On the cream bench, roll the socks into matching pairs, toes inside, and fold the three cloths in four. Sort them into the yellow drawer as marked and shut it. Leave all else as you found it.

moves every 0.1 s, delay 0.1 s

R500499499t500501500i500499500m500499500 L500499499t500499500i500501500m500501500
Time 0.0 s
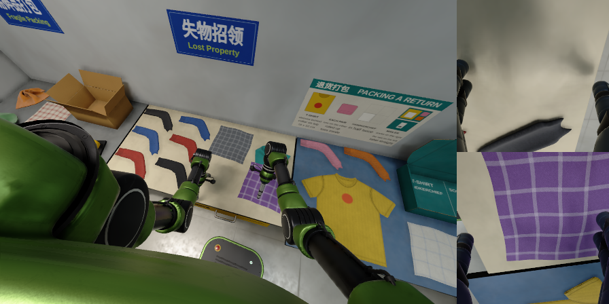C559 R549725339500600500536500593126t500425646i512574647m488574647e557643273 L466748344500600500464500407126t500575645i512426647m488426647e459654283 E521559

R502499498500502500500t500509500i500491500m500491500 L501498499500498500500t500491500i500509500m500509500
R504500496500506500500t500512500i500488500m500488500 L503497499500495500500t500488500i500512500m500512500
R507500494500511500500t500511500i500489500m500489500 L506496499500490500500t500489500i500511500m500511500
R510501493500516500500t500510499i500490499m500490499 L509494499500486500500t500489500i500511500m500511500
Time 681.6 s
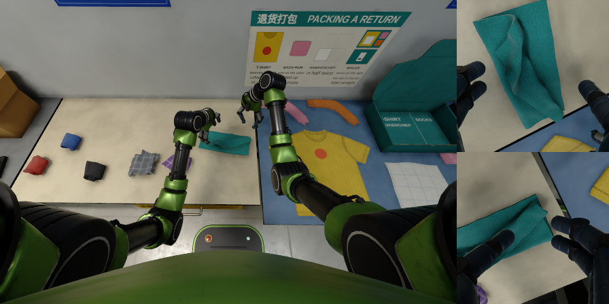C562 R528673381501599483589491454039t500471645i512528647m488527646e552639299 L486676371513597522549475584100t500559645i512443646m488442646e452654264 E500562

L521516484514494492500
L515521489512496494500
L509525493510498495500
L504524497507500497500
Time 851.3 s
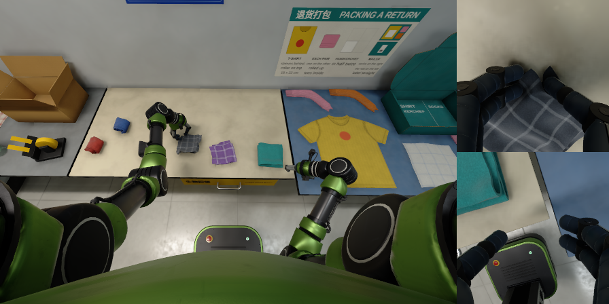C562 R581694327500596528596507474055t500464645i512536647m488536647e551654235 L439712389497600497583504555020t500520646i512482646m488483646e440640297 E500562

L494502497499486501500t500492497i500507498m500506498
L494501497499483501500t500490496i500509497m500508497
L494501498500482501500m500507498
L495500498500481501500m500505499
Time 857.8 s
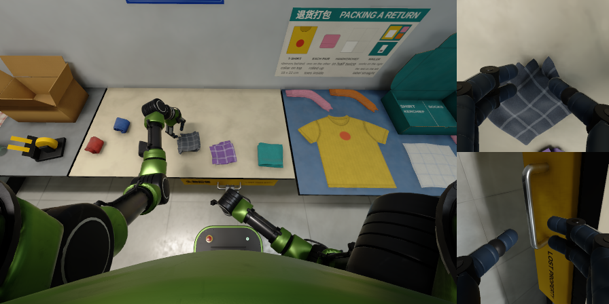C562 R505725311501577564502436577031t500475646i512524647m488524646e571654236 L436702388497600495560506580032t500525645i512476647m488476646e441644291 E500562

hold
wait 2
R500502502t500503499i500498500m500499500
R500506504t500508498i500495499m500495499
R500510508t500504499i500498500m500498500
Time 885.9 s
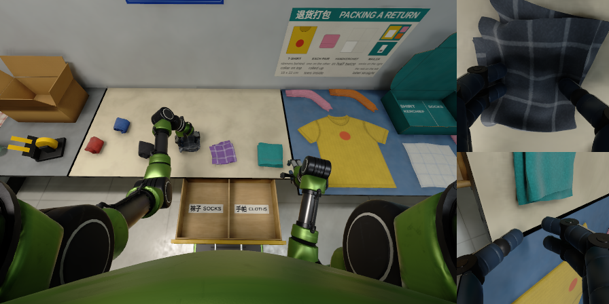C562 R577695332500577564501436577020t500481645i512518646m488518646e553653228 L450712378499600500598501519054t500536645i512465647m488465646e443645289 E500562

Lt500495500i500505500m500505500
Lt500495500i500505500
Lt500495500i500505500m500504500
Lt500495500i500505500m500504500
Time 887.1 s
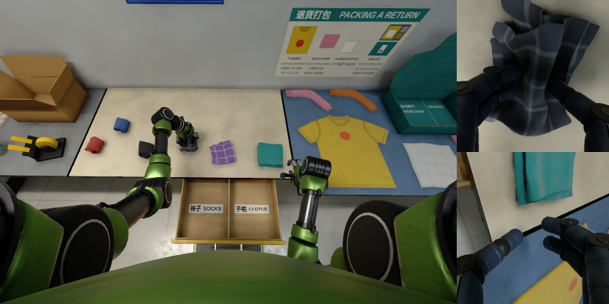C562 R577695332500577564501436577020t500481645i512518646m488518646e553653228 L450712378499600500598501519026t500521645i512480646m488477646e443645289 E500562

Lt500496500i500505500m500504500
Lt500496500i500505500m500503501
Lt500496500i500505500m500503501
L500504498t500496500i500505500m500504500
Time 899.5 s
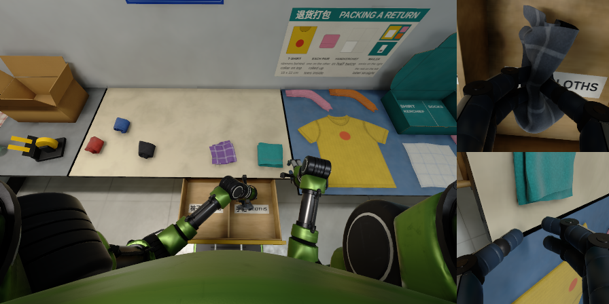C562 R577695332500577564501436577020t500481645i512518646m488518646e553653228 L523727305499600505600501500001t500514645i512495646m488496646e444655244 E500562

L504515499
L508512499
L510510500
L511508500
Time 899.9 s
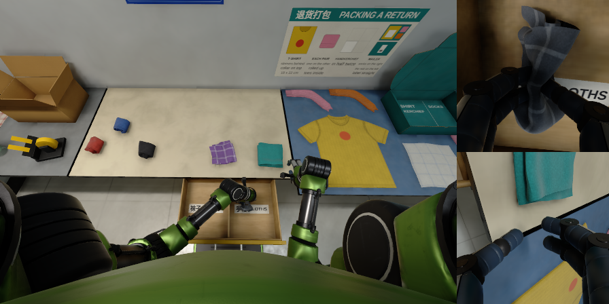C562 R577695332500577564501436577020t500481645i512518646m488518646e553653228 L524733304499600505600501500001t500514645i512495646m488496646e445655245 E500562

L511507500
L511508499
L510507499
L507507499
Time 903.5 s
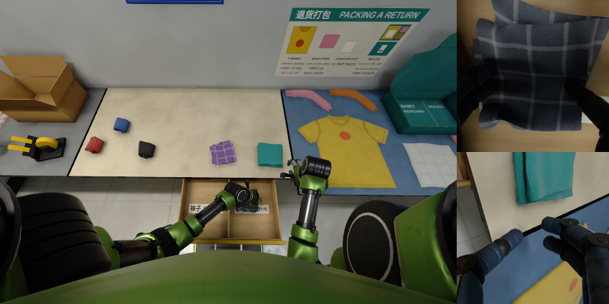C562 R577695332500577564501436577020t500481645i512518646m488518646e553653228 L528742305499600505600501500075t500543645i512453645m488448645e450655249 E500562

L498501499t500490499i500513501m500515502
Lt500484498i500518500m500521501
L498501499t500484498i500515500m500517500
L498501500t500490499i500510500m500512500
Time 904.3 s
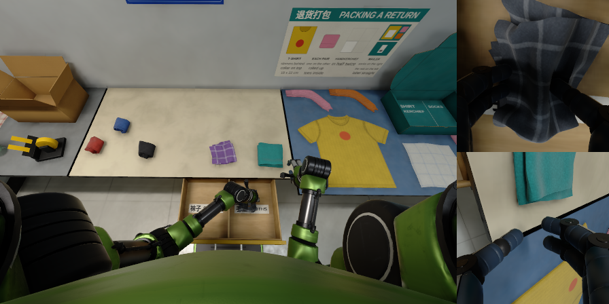C562 R577695332500577564501436577020t500481645i512518646m488518646e553653228 L527742305499600505600501500039t500526643i512471646m488468645e449655249 E500562

L498501499t500500501i500501501
L498502499t500501501i500500501
L498502499
L497502499
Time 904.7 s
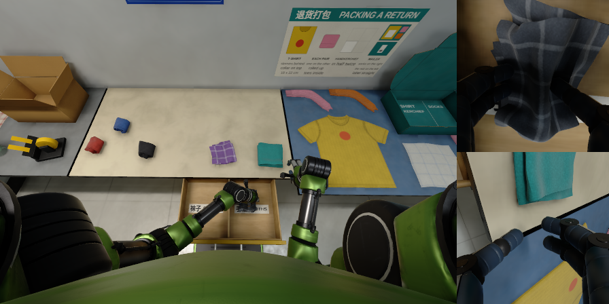C562 R577695332500577564501436577020t500481645i512518646m488518646e553653228 L526742305499600505600501500039t500527645i512472646m488470646e449655249 E500562

hold
L497502499
hold
L497501499
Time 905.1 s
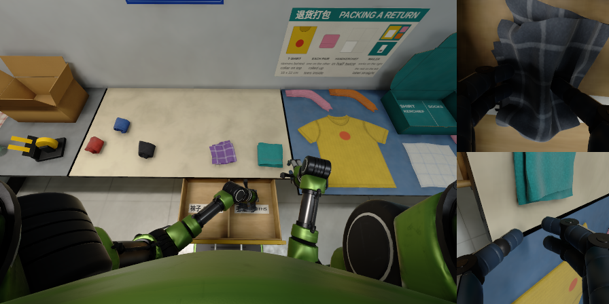C562 R577695332500577564501436577020t500481645i512518646m488518646e552653228 L526742305499600505600501500039t500527645i512472646m488471646e449655248 E500562

hold
L497502499
L497502499m500499500
hold
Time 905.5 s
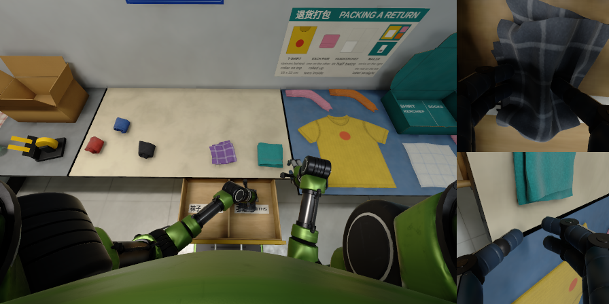C562 R577695332500577564501436577020t500481645i512518646m488518646e552653228 L525742305499600505600501500039t500528645i512472646m488471646e448655248 E500562

L497502498
L497502498
hold
hold
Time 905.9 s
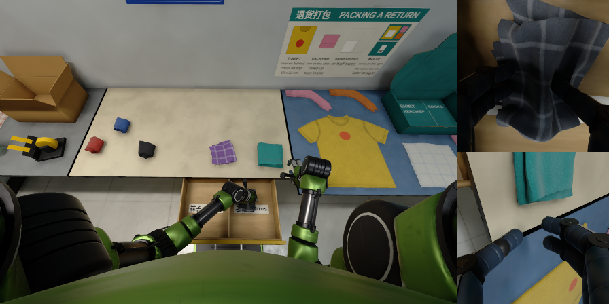C562 R577695332500577564501436577020t500481645i512518646m488518646e552653228 L525742305499600505600501500039t500528645i512472646m488471646e448655248 E500562

hold
Lt500501501i500498501m500498501
Lt500509501i500492501m500492501
Lt500516501i500485501m500486501
L498502499t500519500i500483500m500484500
Lt500517499i500484499m500486499
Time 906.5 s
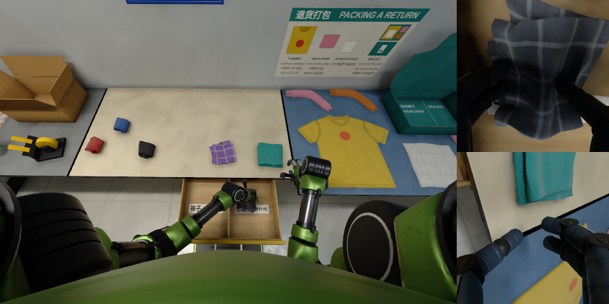C562 R577695332500577564501436577020t500481645i512518646m488518646e553653228 L525742305499600505600501500055t500536646i512464647m488463647e448655248 E500562

Lt500513499i500488499m500489499
Lt500509499i500491499m500492499
Lt500506500
Lt500504500m500497500
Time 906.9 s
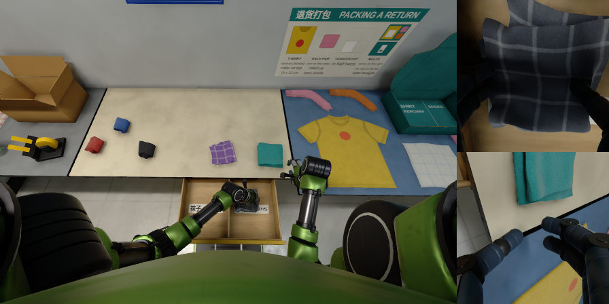C562 R577695332500577564501436577020t500481645i512518646m488518646e553653228 L525742305499600505600501500082t500550645i512451646m488451646e448655248 E500562

Lt500499501i500501501m500501501
L500501499t500490501i500508501m500508501
Lt500483500i500514501m500514501
L500502498t500481499i500514500m500514500
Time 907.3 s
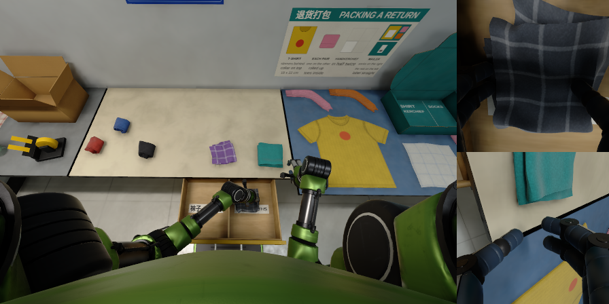C562 R577695332500577564501436577020t500481645i512518646m488518646e553653228 L525742305499600505600500500078t500549645i512453647m488453647e448655248 E500562

Lt500485498i500511499m500512499
Lt500490499i500509499m500510499
L500502499m500508500
Li500504500
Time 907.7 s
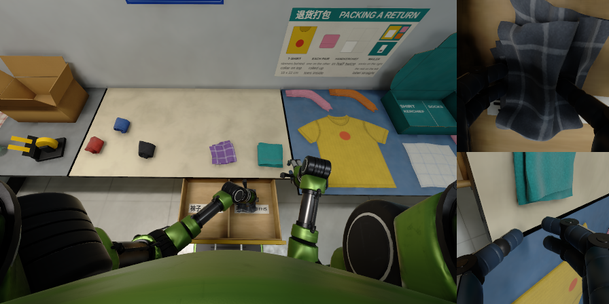C562 R577695332500577564501436577020t500481645i512518646m488518646e553653228 L525742305499600505600501500048t500532644i512466646m488466646e448655248 E500562

Lt500498501i500503500m500504500
Lt500500501
hold
L500502499
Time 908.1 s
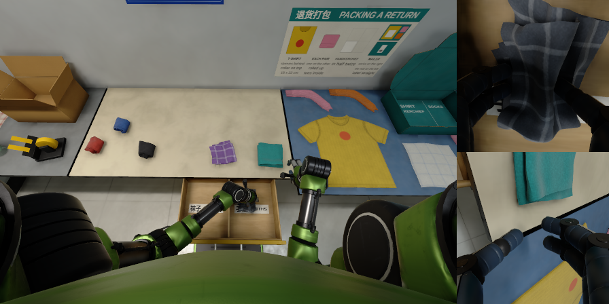C562 R577695332500577564501436577020t500481645i512518646m488518646e552653228 L525742305499600505600501500043t500530644i512470646m488470646e448655248 E500562

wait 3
L500501499
Lm500500501
L500502499
hold
hold
L500501499
hold
hold
L500499498500501503500t500499500i500502500m500503499
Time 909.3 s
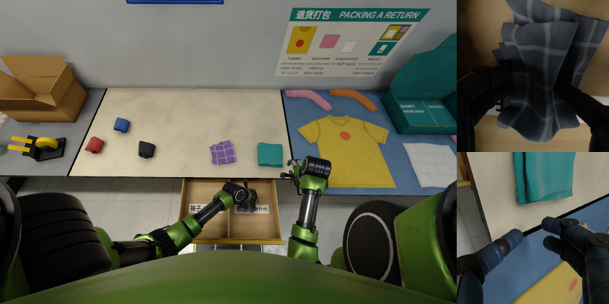C562 R577695332500577564501436577020t500481645i512518646m488518646e553653228 L526742305499600505600501500042t500529645i512470646m488470647e449655248 E500562

L501497499500501506500t500489498i500510499m500510498
L502496499500501508500t500478493i500518496m500519495
L504496500501500507500t500470487i500524492m500524492
L505497499t500475489i500522493m500522493
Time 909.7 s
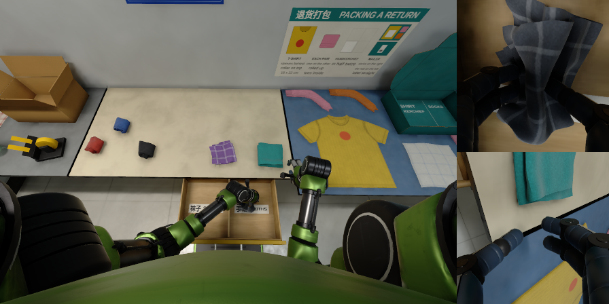C562 R577695332500577564501436577020t500481645i512518646m488518646e553653228 L526741305492600505600508499016t500515641i512481644m488482644e450655249 E500562

L505498499500500502500t500485494i500515495m500515495
L505499499t500492499i500510499m500509499
L504499500t500496501i500506500m500505500
L502501500500500497500t500500502i500503500m500502501
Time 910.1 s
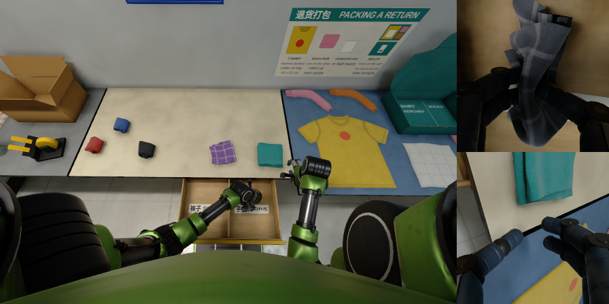C562 R577695332500577564501436577020t500481645i512518646m488518646e552653228 L528741305489599505599511500001t500507639i512488643m488490643e452655251 E500562

L500502499500500495500t500501502i500502500m500501501
L499503499500500493500t500502502i500500501m500500501
L499502499500499493500t500503502i500499501m500499501
L499502499500499495500t500503502
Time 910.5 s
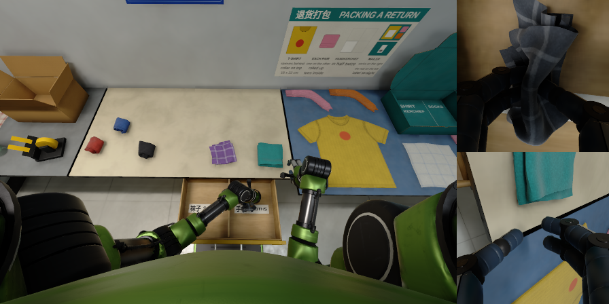C562 R577695332500577564501436577020t500481645i512518646m488518646e552653228 L528741305495600505600505500004t500510642i512488645m488489645e451655250 E500562

L499501499500500497500i500499501m500499501
Lt500502501i500498501m500498501
Lt500502501
hold
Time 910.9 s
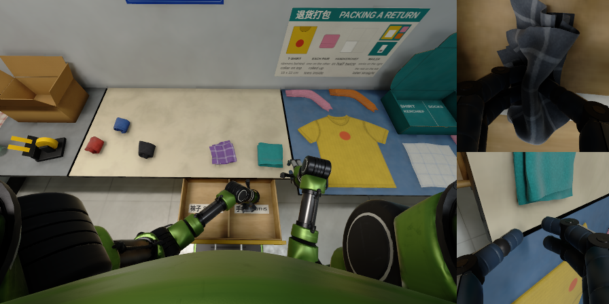C562 R577695332500577564501436577020t500481645i512518646m488518646e552653228 L528742305499600505600501500009t500513644i512486646m488488646e450655249 E500562

hold
Lt500501501
Lt500502501m500498501
Lt500508501i500493501m500492501
Lt500518501i500482501m500481501
Lt500525501i500476501m500475501
Lt500523500i500480500m500477500
Lt500518499m500481499
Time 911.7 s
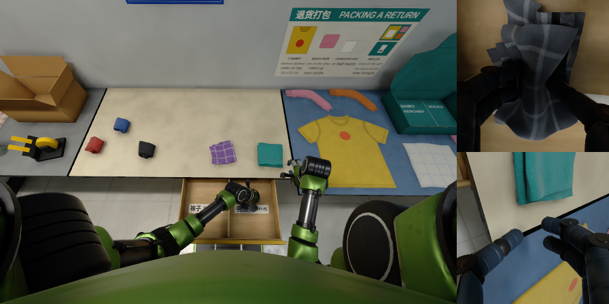C562 R577695332500577564501436577020t500481645i512518646m488518646e553653228 L528741305499600505600501500037t500528646i512473647m488474647e450655249 E500562

Lt500512499m500487499
Lm500491499
Lt500502500i500501500m500497500
Lt500491500i500506500m500507501
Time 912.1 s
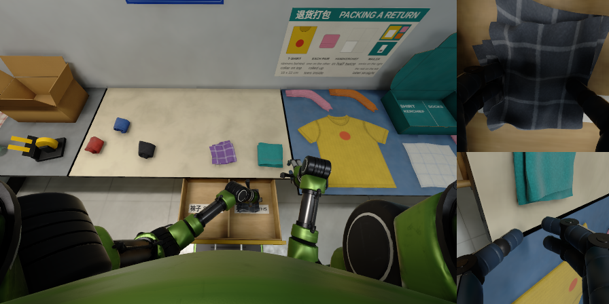C562 R577695332500577564501436577020t500481645i512518646m488518646e552653228 L528742305499600505600501500070t500545645i512461647m488456646e450655249 E500562

L499500500t500481498i500513498m500516499
L498500500t500472494i500520496m500523497
Lt500477495i500518496m500520497
L498500499t500488498i500511499m500512499
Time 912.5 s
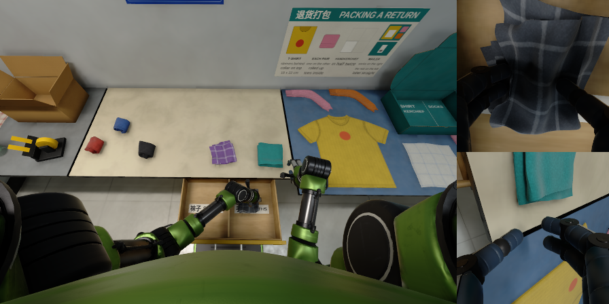C562 R577695332500577564501436577020t500481645i512518646m488518646e552653228 L528742305499600505600501500042t500529643i512472645m488468645e450655249 E500562

Lt500498502
L498499499t500502503i500501502m500502502
Lt500503503
L498499499m500500501
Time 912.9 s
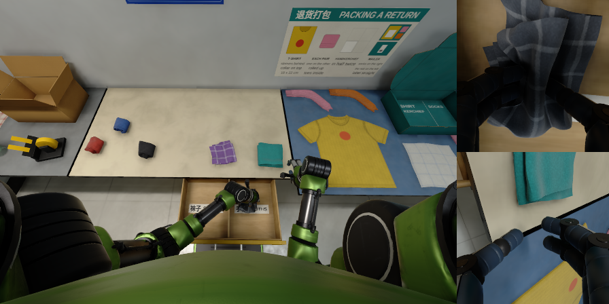C562 R577695332500577564501436577020t500481645i512518646m488518646e552653228 L527742305499600505600501500020t500519643i512482644m488480644e450655249 E500562

L498500499i500500501m500500501
Lt500501501
hold
L498500499
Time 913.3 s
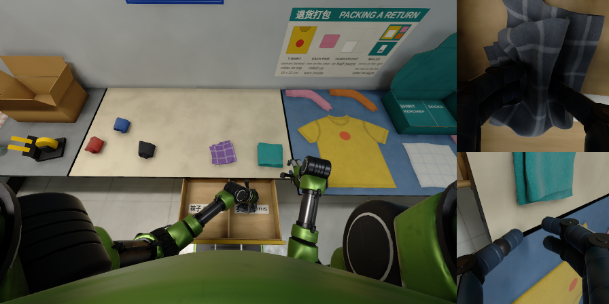C562 R577695332500577564501436577020t500481645i512518646m488518646e552653228 L527742305499600505600501500023t500521645i512482646m488480646e449655249 E500562

hold
L498500499t500501500
L498500499
hold
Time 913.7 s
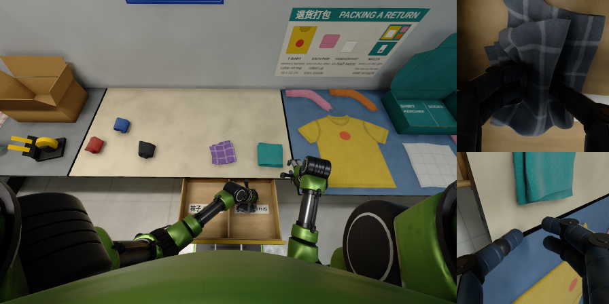C562 R577695332500577564501436577020t500481645i512518646m488518646e552653228 L526742305499600505600501500023t500522645i512482646m488480646e449655249 E500562

L498500500
L498500500
L498500499
L498500499
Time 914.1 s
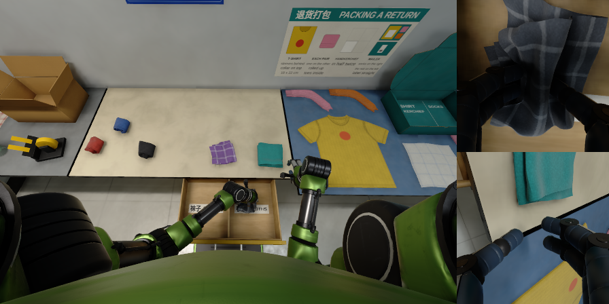C562 R577695332500577564501436577020t500481645i512518646m488518646e552653228 L526742305499600505600501500024t500522645i512482646m488480646e449655248 E500562

hold
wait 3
L500499499
L500497499
L500495499
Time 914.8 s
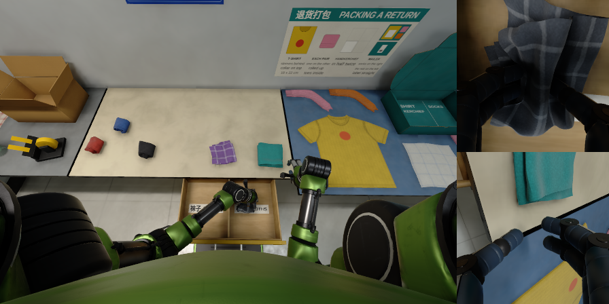C562 R577695332500577564501436577020t500481645i512518646m488518646e552653228 L526742305499600505600501500024t500522645i512482646m488480646e449655248 E500562

L500494500m500499500
L500493500
L499493500
L499492499
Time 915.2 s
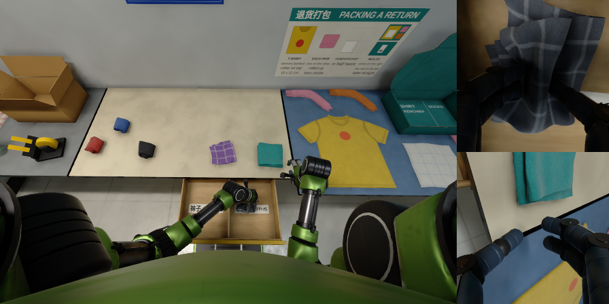C562 R577695332500577564501436577020t500481645i512518646m488518646e552653228 L526740305499600505600501500024t500522645i512482646m488480646e448655248 E500562

L499491499
L500489499
L500489499t500504501i500493501m500496501
L500488500t500512501i500485501m500487501
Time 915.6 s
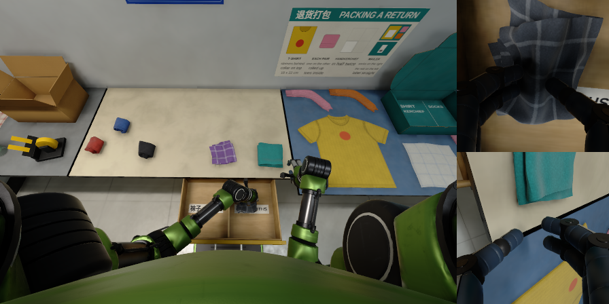C562 R577695332500577564501436577020t500481645i512518646m488518646e552653228 L526737305499600505600501500024t500522645i512482646m488479646e447655247 E500562

L500489499t500518500i500479500m500482500
L500489500t500515500i500484500
L500491499
Lm500496500
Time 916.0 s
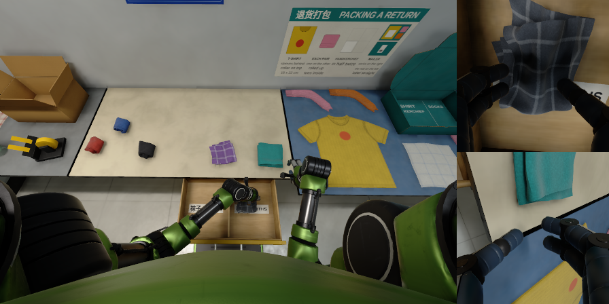C562 R577695332500577564501436577020t500481645i512518646m488518646e552653228 L526733305499600505600501500056t500537645i512464647m488465647e447655246 E500562

hold
hold
L500500499t500496500i500504500m500504500
L501500498t500488500i500512500m500512500
L502501498t500488500i500512500m500512500
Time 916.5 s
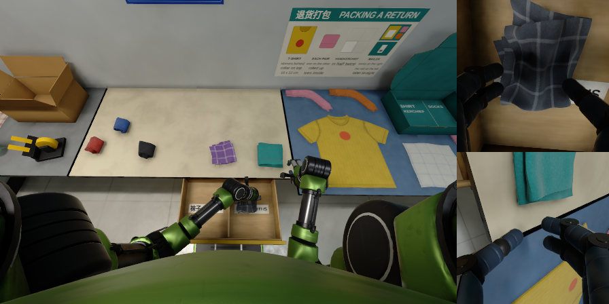C562 R577695332500577564501436577020t500481645i512518646m488518646e552653228 L526732305499600505600501500062t500540646i512461647m488461647e446655246 E500562

Lt500488500i500512500m500512500
L502501499t500488500i500512500m500512500
Lt500488500i500512500m500512500
L502501499t500492497i500506498m500506498
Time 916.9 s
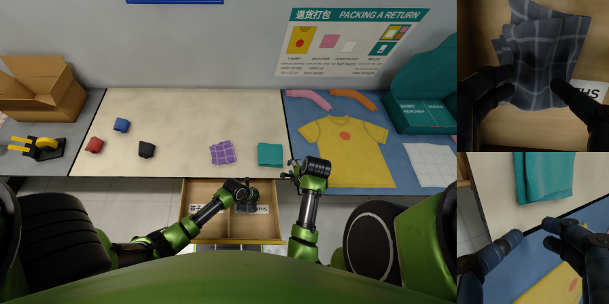C562 R577695332500577564501436577020t500481645i512518646m488518646e552653228 L526732304499600505600501500033t500526646i512475647m488475647e447655246 E500562

L501502499t500497500i500503500m500503500
L501503499t500494498i500505499m500505499
L501503500t500484494i500513496m500513496
L501504500t500498500i500502500m500502500
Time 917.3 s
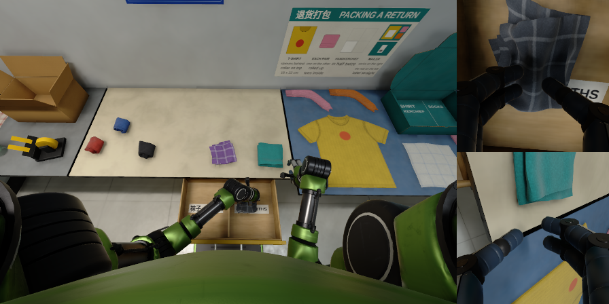C562 R577695332500577564501436577020t500481645i512518646m488518646e552653228 L527733304499600505600501500018t500518645i512482646m488482646e447655247 E500562

L501505500t500491497i500508498m500508498
L501506499t500509504i500494502m500494502
L500506499m500496502
L500507499i500494502
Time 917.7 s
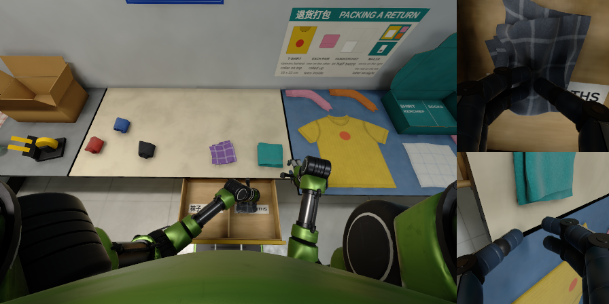C562 R577695332500577564501436577020t500481645i512518646m488518646e552653228 L528735304499600505600501500002t500509642i512490645m488490645e448655247 E500562

L499507499
L500508500
L499508499
L499508499
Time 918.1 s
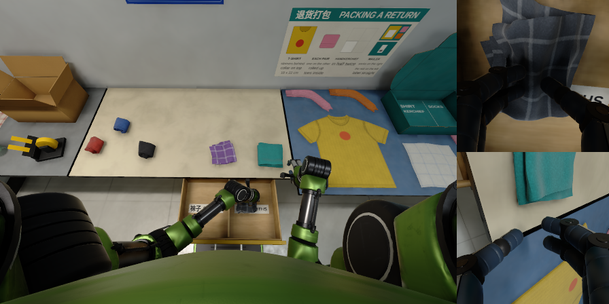C562 R577695332500577564501436577020t500481645i512518646m488518646e552653228 L528737304499600505600501500015t500517645i512484646m488485647e448655248 E500562

L500506499
L500505499
L500504500
hold
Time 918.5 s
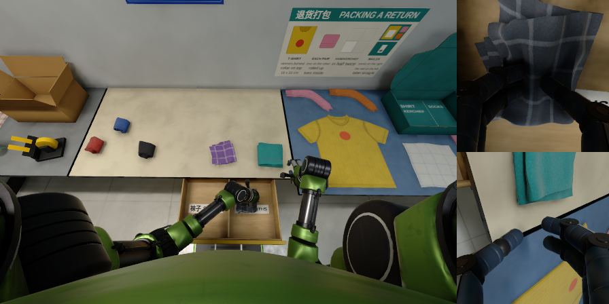C562 R577695332500577564501436577020t500481645i512518646m488518646e552653228 L528740304499600505600501500015t500517645i512484646m488485647e449655248 E500562

hold
hold
Lt500504500i500496500m500495500
Lt500513500i500487500m500487500
Lt500520500i500479500m500479500
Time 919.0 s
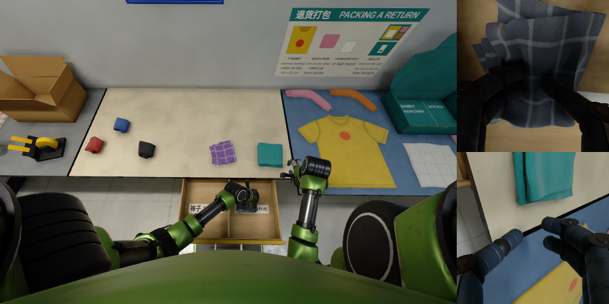C562 R577695332500577564501436577020t500481645i512518646m488518646e552653228 L528741305499600505600501500017t500518645i512484647m488484647e449655249 E500562

Lt500526500i500474500m500474500
Lt500522500i500477500m500477500
Lt500515500
hold
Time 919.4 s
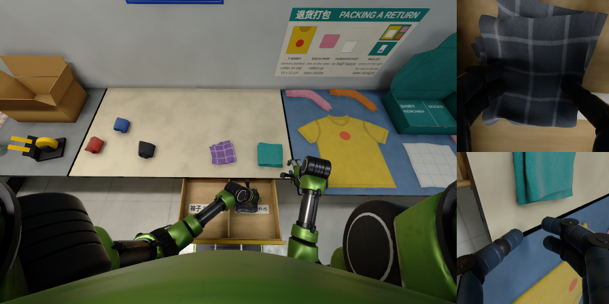C562 R577695332500577564501436577020t500481645i512518646m488518646e552653228 L528741305499600505600501500067t500543646i512459647m488459647e449655249 E500562

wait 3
L499500499
hold
L498500499
L498499499
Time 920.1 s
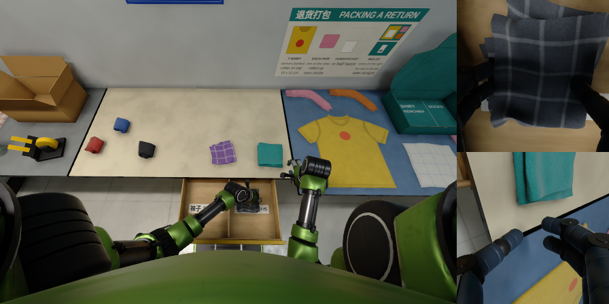C562 R577695332500577564501436577020t500481645i512518646m488518646e552653228 L527741304499600505600501500081t500550646i512451647m488452647e449655249 E500562

hold
hold
L499500499
L498500499
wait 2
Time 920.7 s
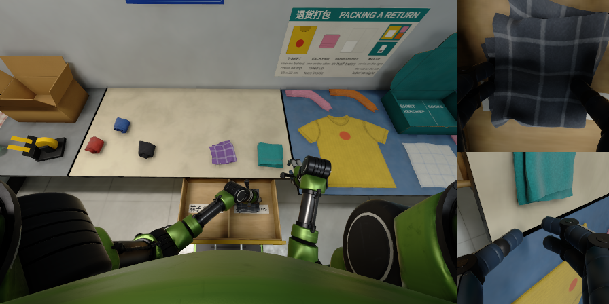C562 R577695332500577564501436577020t500481645i512518646m488518646e552653228 L527741304499600505600501500081t500550646i512451647m488452647e449655248 E500562

L499499500
hold
L498499499
hold
L498500499
